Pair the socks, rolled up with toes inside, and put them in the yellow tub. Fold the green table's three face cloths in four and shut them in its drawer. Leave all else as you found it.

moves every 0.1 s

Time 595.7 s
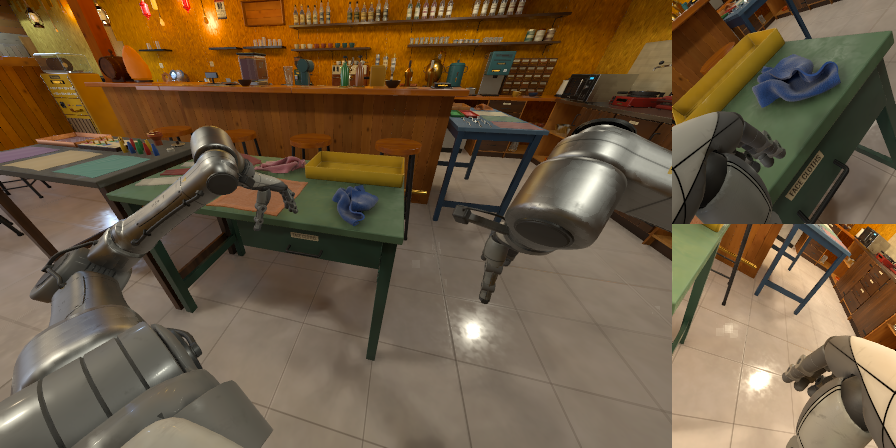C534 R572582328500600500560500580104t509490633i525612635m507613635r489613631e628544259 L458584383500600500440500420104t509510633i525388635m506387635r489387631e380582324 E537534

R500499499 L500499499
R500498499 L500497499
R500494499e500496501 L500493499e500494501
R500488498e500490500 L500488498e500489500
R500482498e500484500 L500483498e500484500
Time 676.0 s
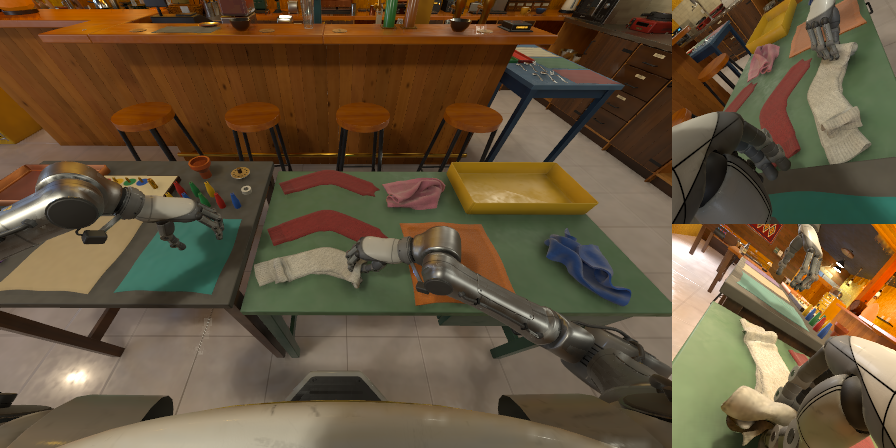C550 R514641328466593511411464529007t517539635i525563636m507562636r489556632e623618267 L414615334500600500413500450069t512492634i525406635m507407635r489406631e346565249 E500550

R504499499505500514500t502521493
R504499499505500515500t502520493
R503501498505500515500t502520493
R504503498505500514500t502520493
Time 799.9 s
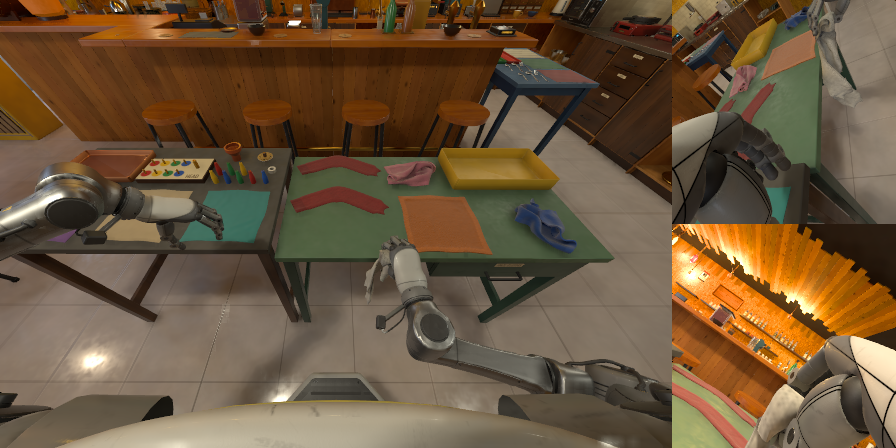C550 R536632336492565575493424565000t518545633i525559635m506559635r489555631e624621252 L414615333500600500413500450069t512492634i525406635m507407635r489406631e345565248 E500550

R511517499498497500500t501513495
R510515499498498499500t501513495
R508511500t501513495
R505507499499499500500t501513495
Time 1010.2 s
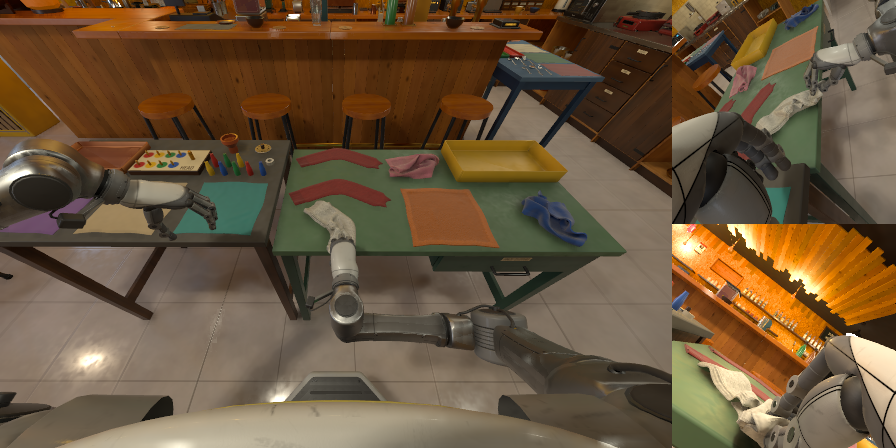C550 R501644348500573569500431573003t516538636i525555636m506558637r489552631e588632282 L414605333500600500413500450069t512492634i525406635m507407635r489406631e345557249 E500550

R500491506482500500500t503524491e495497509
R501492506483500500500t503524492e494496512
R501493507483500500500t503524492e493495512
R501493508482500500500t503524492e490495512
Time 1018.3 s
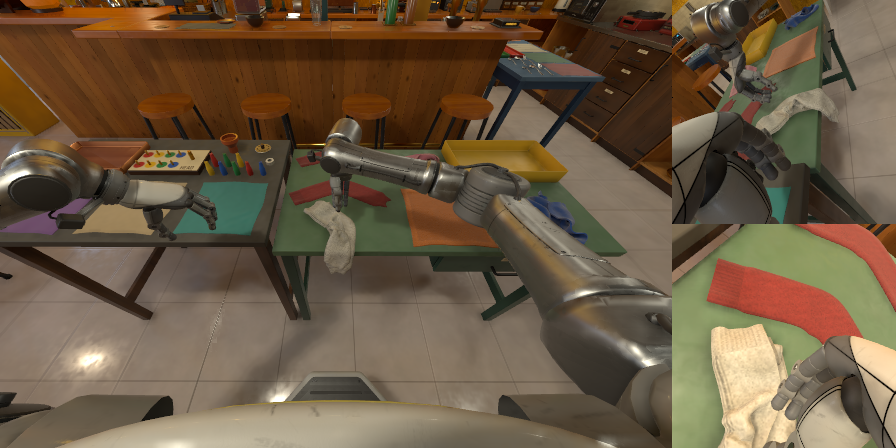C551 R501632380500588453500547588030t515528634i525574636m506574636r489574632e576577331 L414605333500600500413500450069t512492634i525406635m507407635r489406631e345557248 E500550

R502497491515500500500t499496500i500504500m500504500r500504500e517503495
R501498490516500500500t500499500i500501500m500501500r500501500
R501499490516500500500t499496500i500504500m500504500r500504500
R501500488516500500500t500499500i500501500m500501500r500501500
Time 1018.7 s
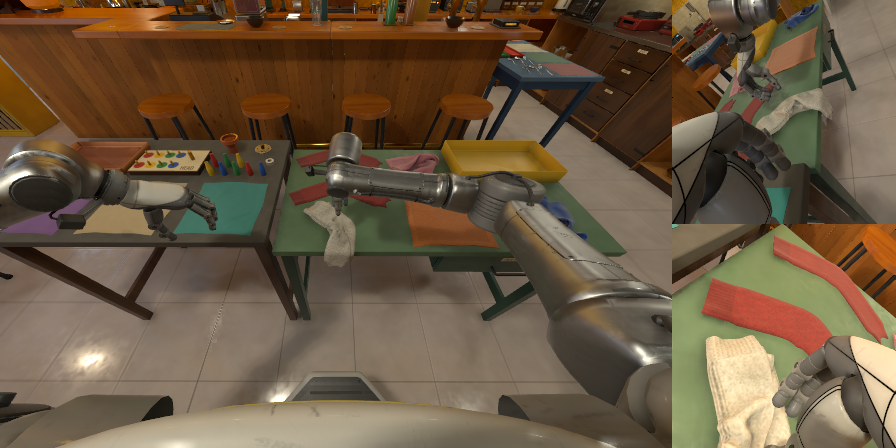C551 R501632378501597475500525597036t514525634i525577636m506577636r489578632e583579328 L414605333500600500413500450069t512492634i525406635m507407635r489406631e345557248 E500550

R501499487516500501500t499496500i500504500m500504500r500504500
R501500486516500500500t500499500i500501500m500501500r500501500
R501501485516500500500t499496500i500504500m500504500r500504500
R501501484516500500500t500499500i500501500m500501500r500501500
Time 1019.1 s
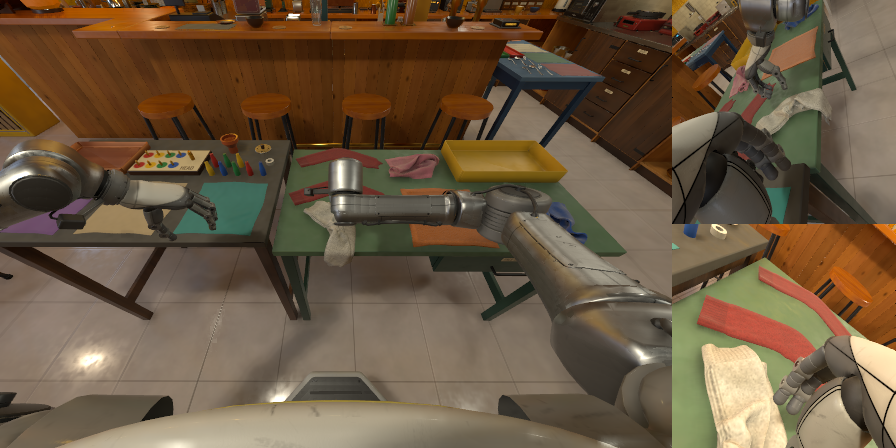C551 R501632373500600498500502600042t514522634i525580636m506580636r489581632e588584325 L414605333500600500413500450069t512492634i525406635m507407635r489406631e345557248 E500550

R501502483516500500500t499496500i500504500m500504500r500504500e505513493
R501502483516500500500t500499500i500501500m500501500r500501500e503512494
R501502484514500500500t499496500i500503500m500504500r500504500e502512494
R501502486512500500500t500499500i500501500m500501500r500501500e500511494
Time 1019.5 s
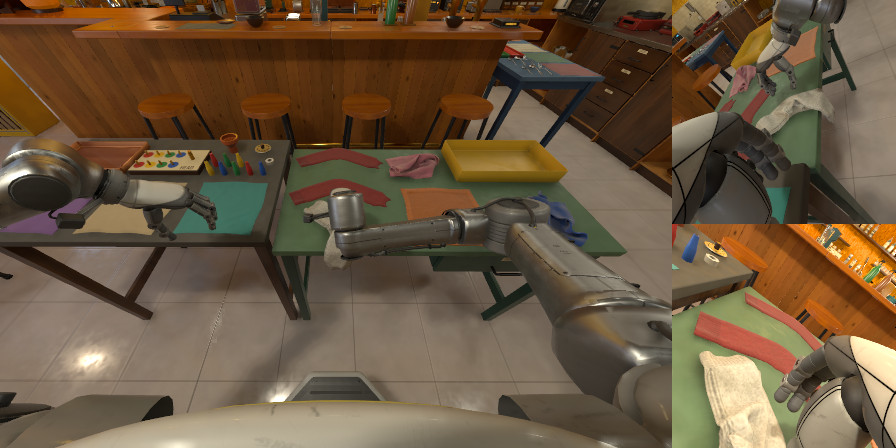C551 R501632368500598521500479598048t513519634i525583636m507583636r489584632e590589322 L414605333500600500413500450069t512492634i525406635m507407635r489406631e345557248 E500550

R500503489509500500500t499496500i500504500m500504500r500504500
R500502492506500500500t499495500i500505500m500504500r500504500
R501501496503500500500
R501500498
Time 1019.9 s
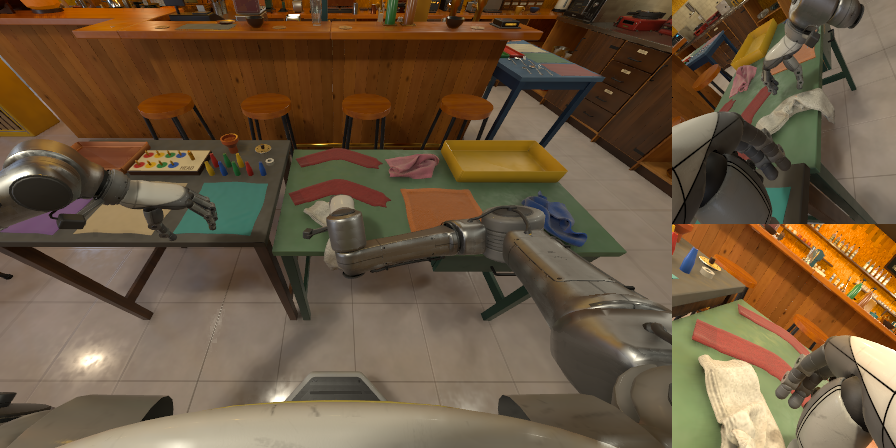C551 R500633365500595530500470595058t513514634i525588636m507588636r489588632e590593321 L414605333500600500413500450069t512492634i525406635m507407635r489406631e345557248 E500550

hold
hold
hold
hold
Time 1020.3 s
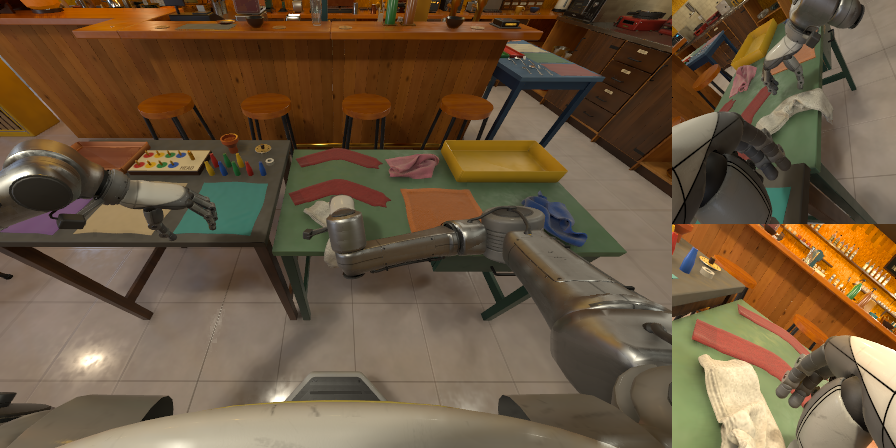C551 R500633365500595530500470595059t512513634i525589636m507588636r489589632e590593320 L414605333500600500413500450069t512492634i525406635m507407635r489406631e345557248 E500550

R501500500
R501500501
hold
hold
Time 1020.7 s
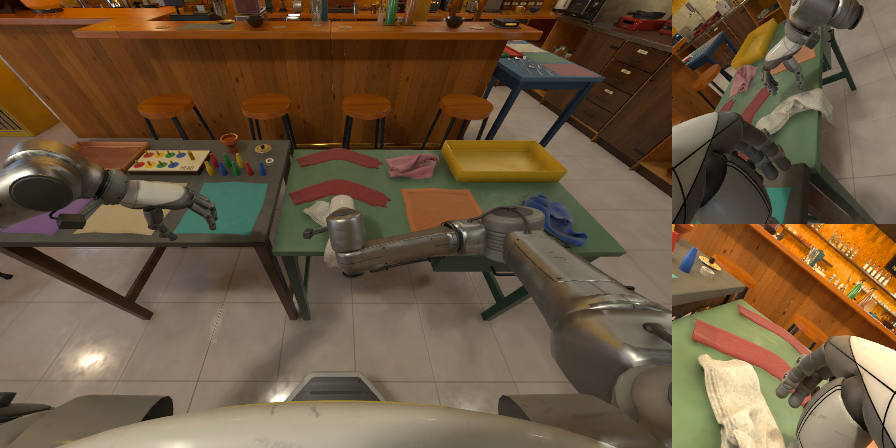C551 R500633366500595530500470595059t512513634i525589636m507588636r489589632e590593321 L414605333500600500413500450069t512492634i525406635m507407635r489406631e345557248 E500550

hold
Rt500498500i500503499m500501499
Rt498486500i500517496m500510498r500504499
Rt495468495i500534490m500528493r500514498
Rt494458486i500541483m500544484r500535490
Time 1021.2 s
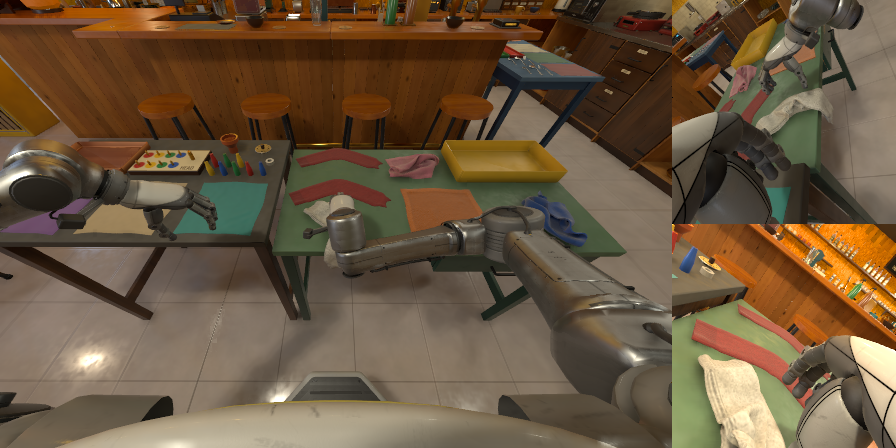C551 R500633366500595530500470595104t509490632i525614629m507608631r489599630e590593321 L414605333500600500413500450069t512492634i525406635m507407635r489406631e345557248 E500550

Rt496464482i500534482m500540481r500544482
Rt498478485i500521485m500523486r500537480
Ri500509492m500511491r500520486
Ri500503497
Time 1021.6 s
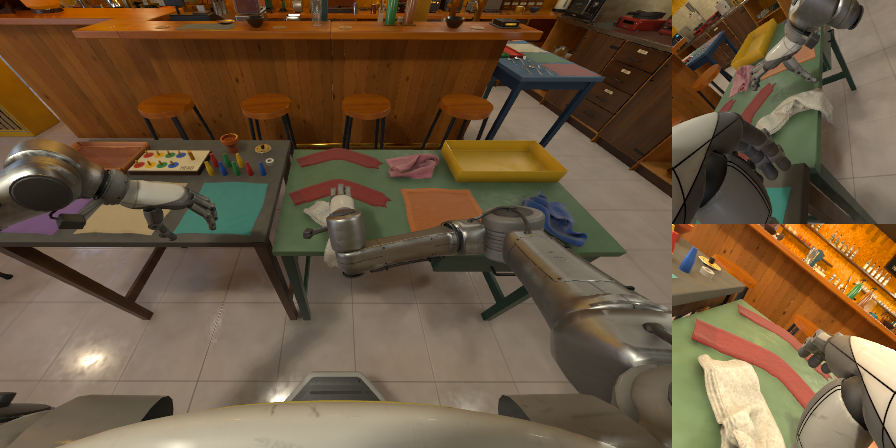C551 R500633366500595530500470595104t506465619i525642612m507641613r489642609e590593321 L414605333500600500413500450069t512492634i525406635m507407635r489406631e345557248 E500550

hold
Rt500497497
R501499497501500500500
R501499492503500500500
R501499485506500500500
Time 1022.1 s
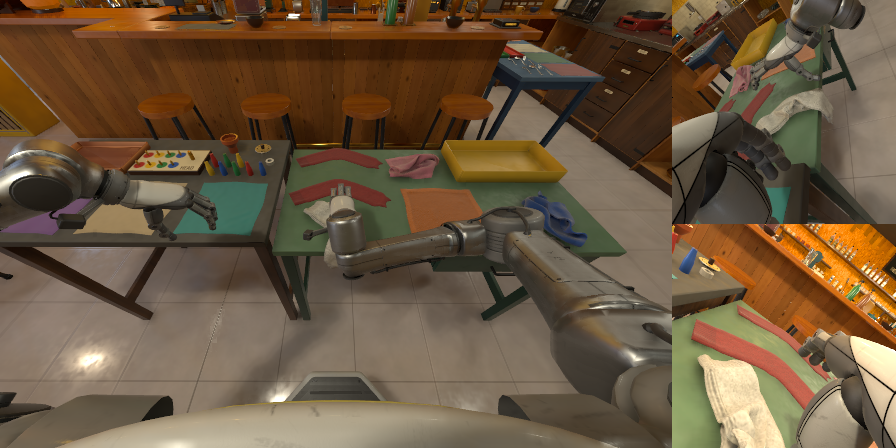C551 R501633364500595532500468595104t506461615i525642612m507642612r488643609e590593320 L414605333500600500413500450069t512492634i525406635m507407635r489406631e345557248 E500550

R501499479509500500500e498509496
R500499474511500500500e496511496
R500500471513500500500e494515494
R500501469515500500500e492516493
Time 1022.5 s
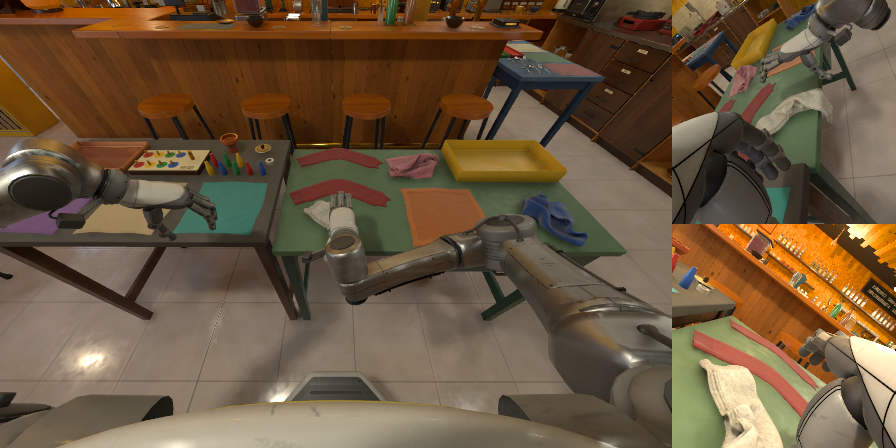C551 R500633355500589546500454589104t506461615i525642612m507643612r489643609e589598318 L414605333500600500413500450069t512492634i525406635m507407635r489406631e345557249 E500550

R501501471516500500500e491518491
R501502474516500500500e492524486
R501503478515500500500e494528481
R501505481515501500500e495528479
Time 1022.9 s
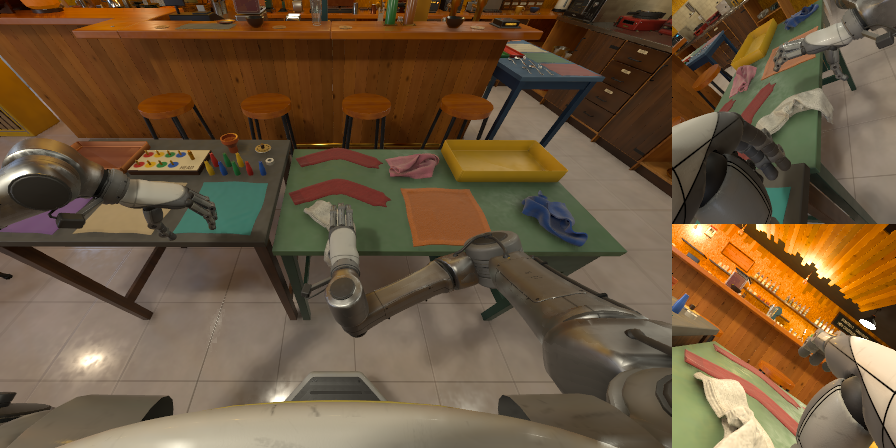C551 R500633346499576565500435576104t506461615i525642612m507643612r489643608e586607313 L414605333500600500413500450069t512492634i525406635m507407635r489406631e345557249 E500550

R501510483516500499500e496528477
R501514484516500499500e497527476
R501518485516500500500e498526474
R501520487516500501500e498525474
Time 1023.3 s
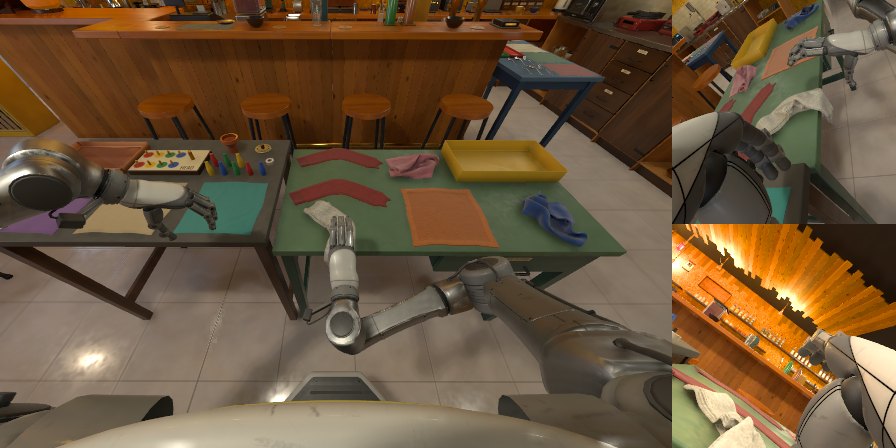C551 R500637340500560580500420560104t506461615i525642612m507643612r489643608e585618303 L414605333500600500413500450069t512492634i525406635m507407635r489406631e345557249 E500550

R501522489516500500500e498524474
R501522492515500500500e497521475
R500522495515500500500e496519476
R501521497516499500500e494517478
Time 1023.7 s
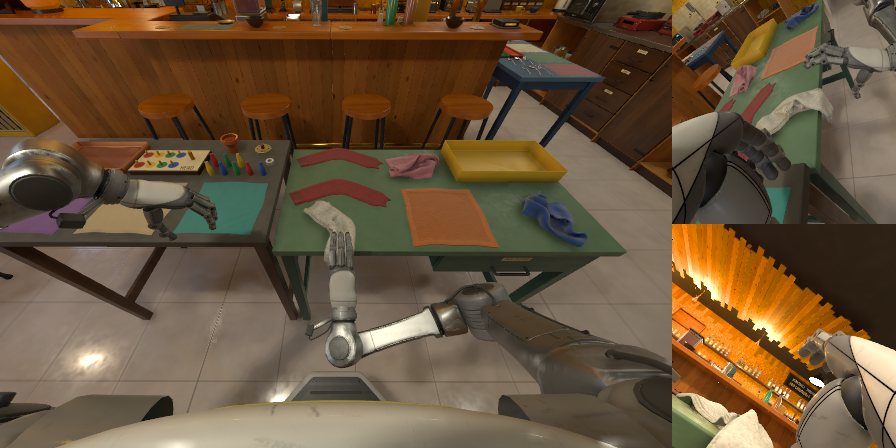C550 R500646337500540592500408540104t506461615i525642612m507643612r489643608e583628292 L414605333500600500413500450069t512492634i525406635m507407635r489406631e345557249 E500550

R501521499516499500500e492516479
R501521501515500500500e489515480
R501523503515500500500e485515481
R501522504515500500500e482513483
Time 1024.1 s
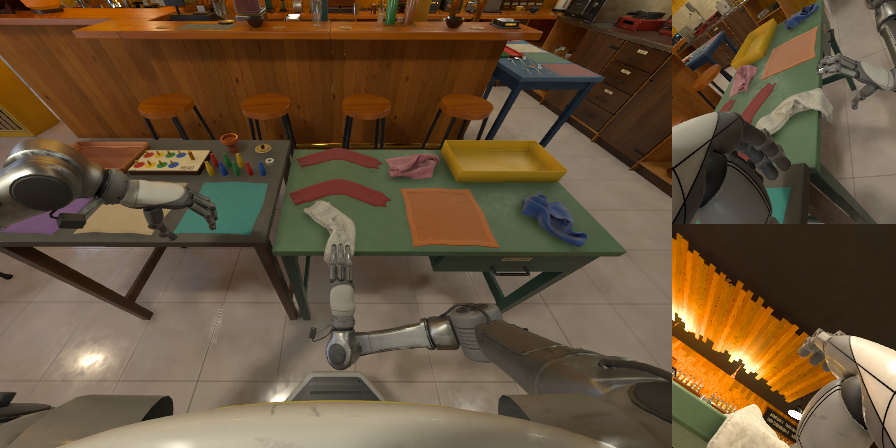C550 R500654338500518598500402518104t506461615i525642612m507643612r489643608e579634284 L414605333500600500413500450069t512492634i525406635m507407635r489406631e345557249 E500550

R501520505513499500500e482512485
R501516505510499500500e483509487
R501512504507500500500e485507490
R501508503505500500500e488504494
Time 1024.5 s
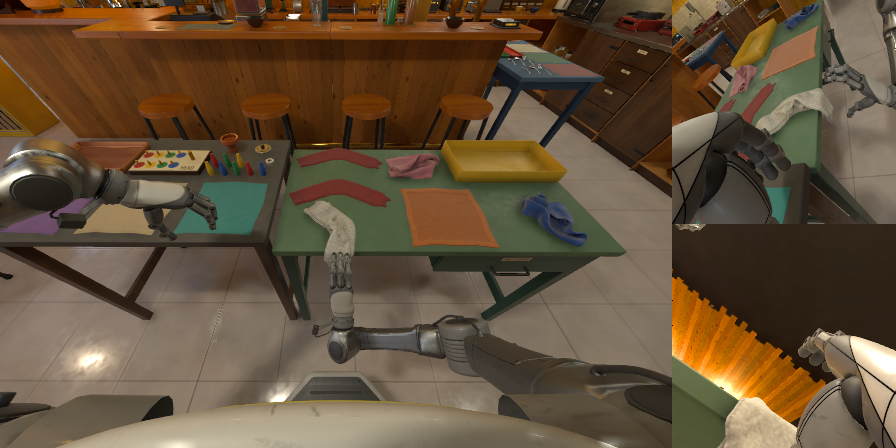C550 R500661340500501600499400501104t506461615i525642612m507643612r489643608e572638278 L414605333500600500413500450069t512492634i525406635m507407635r489406631e345557249 E500550

R501504501
hold
hold
Rt500501500r500499501
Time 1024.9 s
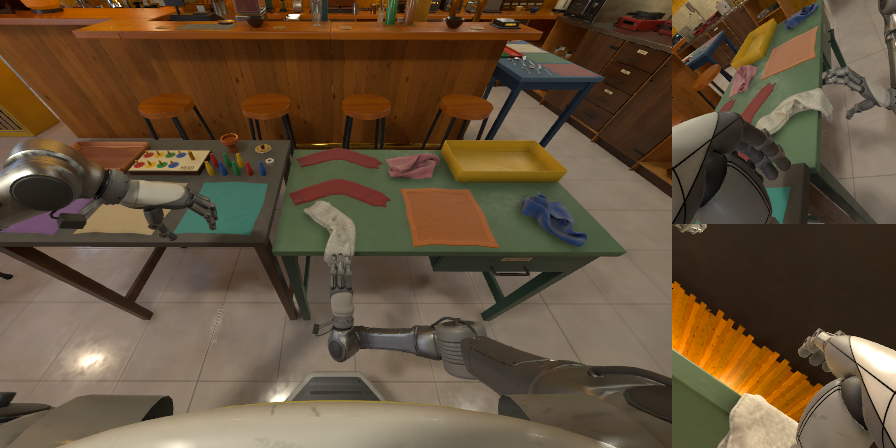C550 R501662340499499600499400499104t506461615i525642612m507643612r489643608e570639278 L414605333500600500413500450069t512492634i525406635m507407635r489406631e345557249 E500550

R501498498t500503503i500498502m500499501r500496504e501503495
R501497497t500501500i500499501r500499501e502504492
R502497497t500503502i500496505m500496505r500497503e503503493
R502497497500500501500t501505503i500496505m500496505r500495505
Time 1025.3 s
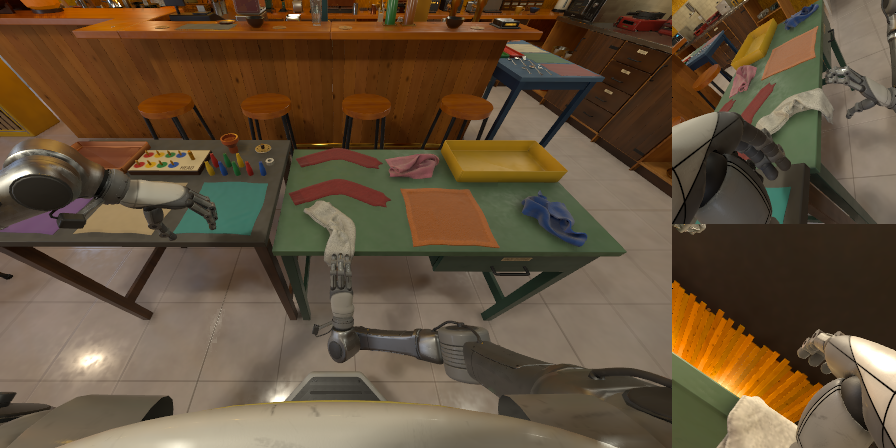C550 R501661340500500600499400500104t506463616i525640614m507641614r489641611e572640275 L414605333500600500413500450069t512492634i525406635m507407635r489406631e345557249 E500550

R503497497t500505504i500494505m500494505r500494506
R502497497t500504506i500493506m500494505r500495505
R502497498500500500500t500506506i500493506m500493505r500495504
R502497498t501506504i500494505m500492507r500494504
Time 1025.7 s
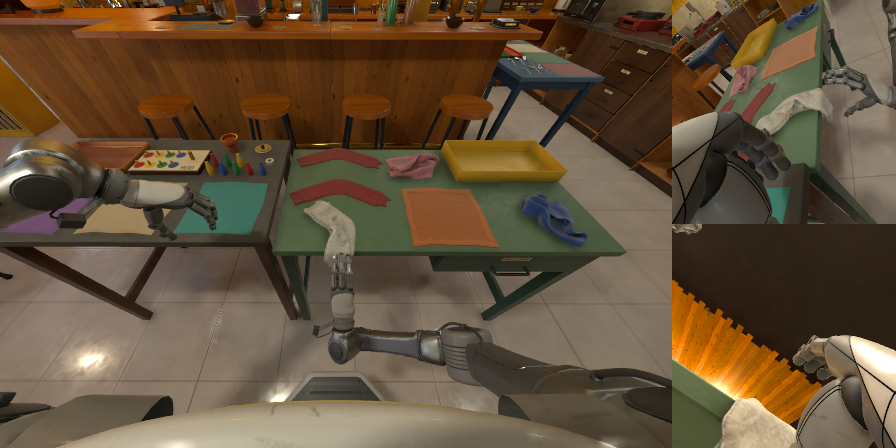C550 R501660339500500600500400500104t506470623i525632622m507633621r489633618e573640275 L414605333500600500413500450069t512492634i525406635m507407635r489406631e345557249 E500550

Rt501507503i500494505m500495505r500493505
R501498498t501509503i500494504m500494505r500492506
R501498499t501508503i500494504m500494504r500495504
Ri500494504m500492505r500496503
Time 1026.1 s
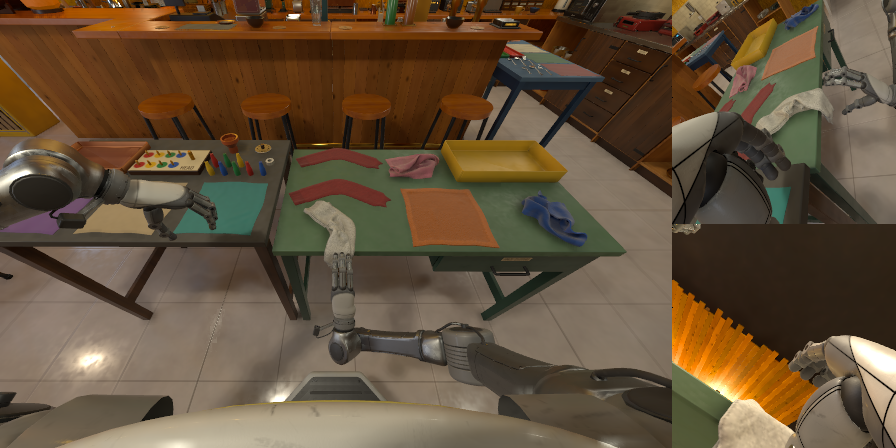C550 R501660339500500600500400500104t508480628i525625627m507625628r489625624e573640275 L414605333500600500413500450069t512492634i525406635m507407635r489406631e345557249 E500550

Rt500503500i500494504r500495503
R501499502t500504501m500495503r500495503
R501499506t501506504i500495503m500495503r500495503
R501500512499500500500t500502501i500495503m500495503r500496503
